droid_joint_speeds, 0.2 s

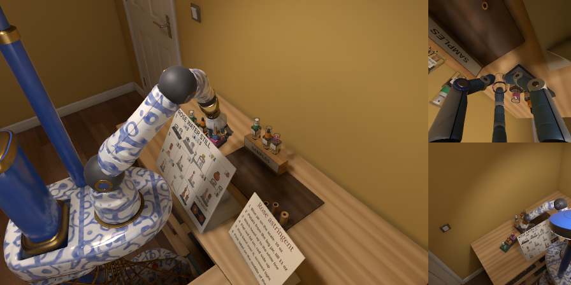R joints 5 42 48 111 -64 33 -47, 499 268 146, 28 16 -95, -64 77 -6, 21, tips 0 -17 146, 16 9 146, -17 9 146. Torso joints 572. Base. Camera 217 -645 978, 19 71 -68, 96 -29 -4

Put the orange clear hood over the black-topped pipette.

[-0.36, -0.01, 0.18, -0.25, 0.10, 0.20, -0.10, 0.96, 0.000, 0.000, 0.000, 0.000, 0.000, 0.000, 0.000, 0.000, 0.000, 0.000, 0.000, 0.000, 0.00]
